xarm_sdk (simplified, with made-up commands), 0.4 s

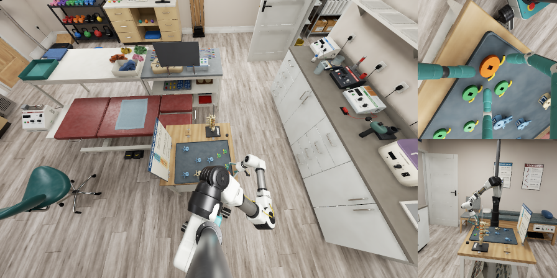R -70 -426 835, 33 19 -92, 81 45 38, 57, tips 0 -25 168, 35 20 200, -35 20 200. Base. Head -69 61. Camera -10 -68 2031, 17 -44 -88, -94 -35 0
arm.set_servo_cartesian([-69.5, -426.0, 834.9, 157.5, 0.0, 119.0])
arm.set_gripper_position(279)
arm.move_thumb(0.0, -24.6, 167.8)
arm.move_index(35.0, 20.2, 199.9)
arm.move_middle(-34.9, 20.0, 199.7)
base.move(0.0, 0.0, 0.0)
head.move(-69.2, 61.4)

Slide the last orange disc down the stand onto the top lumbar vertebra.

arm.set_servo_cartesian([-71.3, -426.5, 810.1, 157.7, 0.0, 119.0])
arm.set_gripper_position(277)
arm.move_thumb(0.0, -25.1, 167.6)
arm.move_index(34.6, 20.1, 199.8)
arm.move_middle(-34.7, 19.8, 199.7)
base.move(0.0, -0.1, 0.0)
